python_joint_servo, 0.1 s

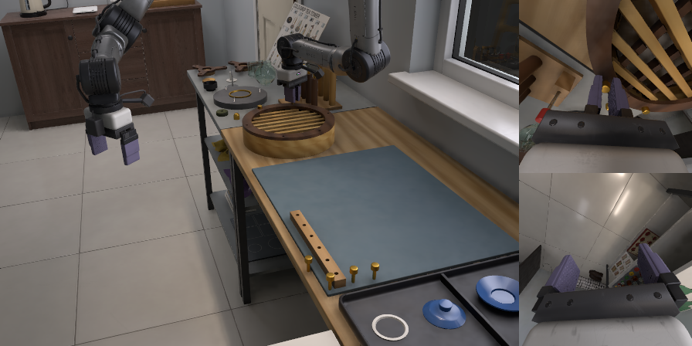R joints 45 14 -59 71 44 -89 45, 558 -85 198, 0 0 -100, 0 100 0, 94. L joints -16 4 -109 90 -16 -92 10, -189 -75 94, 0 0 -100, 99 -17 0, 14. Torso joints 549. Base. Camera 1213 772 669, -72 -51 -46, -56 83 -4
right.servo_j([0.787, 0.248, -1.029, 1.246, 0.770, -1.558, 0.788])
right.gripper.move(0.094)
left.servo_j([-0.276, 0.066, -1.904, 1.567, -0.279, -1.597, 0.172])
left.gripper.move(0.014)
torso.move(0.549)
base.move(0.000, 0.000, 0.000)

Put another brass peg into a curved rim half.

left.servo_j([-0.274, 0.064, -1.900, 1.543, -0.277, -1.574, 0.174])
left.gripper.move(0.000)
